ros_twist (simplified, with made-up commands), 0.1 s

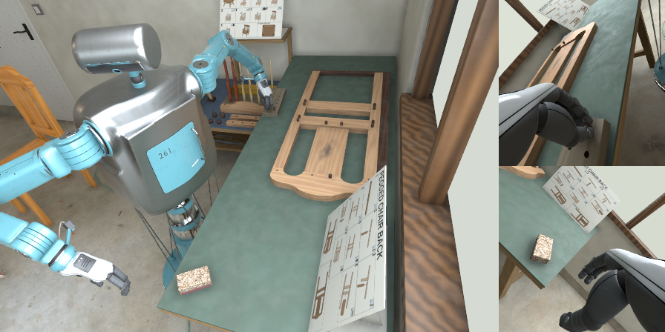R 291 -401 166, 0 0 -100, 91 42 0, 64, tips 15 7 124, 21 86 125, 5 86 125. L -17 667 47, 0 0 -100, -94 35 0, 3, tips 16 -39 124, 24 -56 125, 6 -57 125. Base. Camera 910 -436 896, -54 53 -65, 77 63 -13

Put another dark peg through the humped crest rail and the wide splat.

right_twist: {linear: {x: 0.000, y: 0.000, z: 0.000}, angular: {x: 0.00, y: 0.00, z: 0.00}}
right_gripper: {position: 0.064}
right_thumb: {thumb_x: 0.000, thumb_y: 0.000, thumb_z: 0.000}
right_index: {index_x: 0.000, index_y: 0.000, index_z: 0.000}
right_middle: {middle_x: 0.000, middle_y: 0.000, middle_z: 0.000}
left_twist: {linear: {x: 0.001, y: 0.002, z: 0.112}, angular: {x: 0.00, y: 0.00, z: 0.00}}
left_gripper: {position: 0.000}
left_thumb: {thumb_x: 0.000, thumb_y: 0.000, thumb_z: 0.000}
left_index: {index_x: 0.000, index_y: 0.000, index_z: 0.000}
left_middle: {middle_x: 0.000, middle_y: 0.000, middle_z: 0.000}
cmd_vel: {linear: {x: 0.000, y: 0.000}, angular: {z: 0.00}}
